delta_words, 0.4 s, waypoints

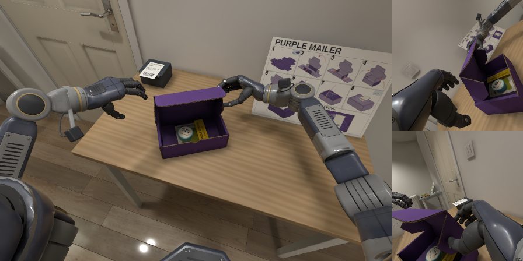R 88 441 487, -86 48 -17, -34 -30 89, 40, tips 15 19 124, 21 75 126, 4 75 125, -13 75 122, -27 77 110. L -191 407 411, 28 87 40, -73 47 -49, 76, tips 15 -1 124, 21 -92 125, 4 -93 125, -13 -93 122, -27 -93 108. Base. Head 12 52. Camera 1384, 0 79 61, 100 0 0

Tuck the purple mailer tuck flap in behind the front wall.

R near 1 tipaway 0 close 1t500500501i500501500m500499500l500499500 L right 20 down 10 away 20 tipnear 9 ccw 7 tipright 12 close 1t500500500i500500501m500500500r500500500l499498500 B500500500 E498500
